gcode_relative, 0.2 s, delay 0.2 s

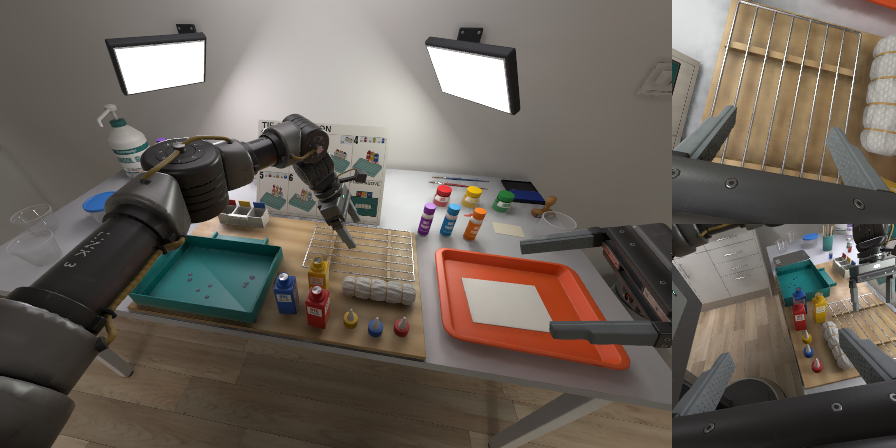R 355 -220 301, 13 90 -42, 99 -13 3, 110. L 662 20 89, -3 -48 -88, -100 6 0, 96. Camera 135 9 559, 76 8 -65, 11 -99 0

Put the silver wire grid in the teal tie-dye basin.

T2 G91 G1 X-0.4 Y-4.4 Z-17.0
